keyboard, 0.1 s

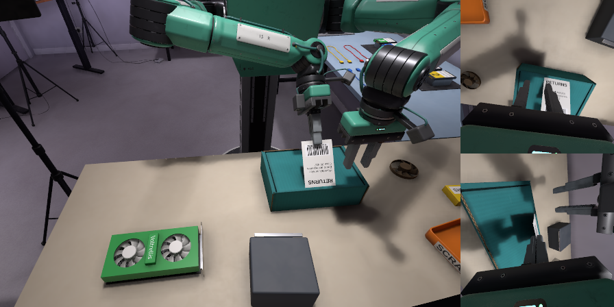R 201 397 487, 7 71 -70, 5 -70 -71, 0. L 269 394 404, 0 100 0, -100 0 -10, 30. Base. Camera 556, -2 67 74, 100 3 0

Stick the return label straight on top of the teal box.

R> f6 w5 x1 L> a9 f7 w4
